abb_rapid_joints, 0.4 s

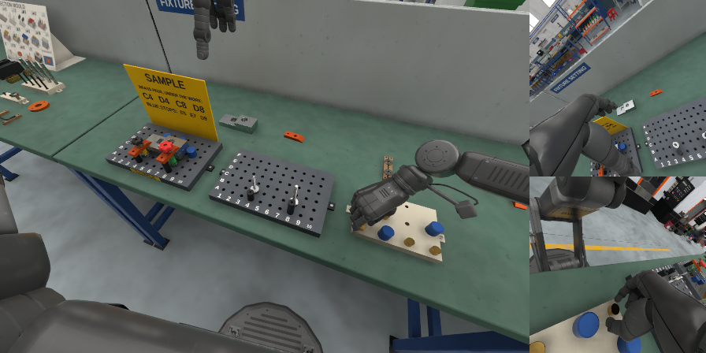R joints 88 52 -105 100 124 -65 -86, 373 -184 39, 0 0 -100, -50 87 0, 17, tips 15 24 124, 15 69 126, 7 43 74, -10 40 66, -21 39 60. L joints 120 42 -72 103 87 -104 60, 429 165 429, 0 0 -100, -100 0 0, 96, tips 15 12 123, 21 -106 124, 4 -106 125, -13 -107 122, -28 -104 102. Torso joints 338. Base. Head 12 50. Camera 74 15 545, 62 13 -77, 20 -98 0
T_ROB_R: MoveAbsJ [88.3,52.1,-105.4,99.6,124.3,-65.5,-85.9], vmax, fine, tool0;
T_ROB_R: g_MoveTo 16.8;
T_ROB_R: Set_thumb [15.0,24.3,124.4];
T_ROB_R: Set_index [15.1,69.1,125.6];
T_ROB_R: Set_middle [6.5,43.2,74.1];
T_ROB_R: Set_ring [-9.5,39.9,66.0];
T_ROB_R: Set_little [-21.3,38.7,59.7];
T_ROB_L: MoveAbsJ [120.3,41.6,-72.4,103.0,87.3,-103.6,60.3], vmax, fine, tool0;
T_ROB_L: g_MoveTo 96.0;
T_ROB_L: Set_thumb [15.1,12.0,123.1];
T_ROB_L: Set_index [21.1,-105.7,124.2];
T_ROB_L: Set_middle [4.0,-106.2,125.3];
T_ROB_L: Set_ring [-12.5,-106.9,121.5];
T_ROB_L: Set_little [-28.1,-104.4,102.2];
Set_torso [338.2];
Set_base [0.0,0.0,0.0];
Set_head [11.8,49.8];

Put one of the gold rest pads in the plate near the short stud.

T_ROB_R: MoveAbsJ [87.7,51.7,-105.4,99.4,123.9,-65.0,-85.9], vmax, fine, tool0;
T_ROB_R: g_MoveTo 17.1;
T_ROB_R: Set_thumb [15.4,24.8,124.4];
T_ROB_R: Set_index [15.2,69.9,125.6];
T_ROB_R: Set_middle [6.4,43.5,73.7];
T_ROB_R: Set_ring [-9.6,39.9,65.5];
T_ROB_R: Set_little [-20.9,39.1,59.4];
Set_base [0.1,0.0,0.0];
Set_head [11.6,49.8];
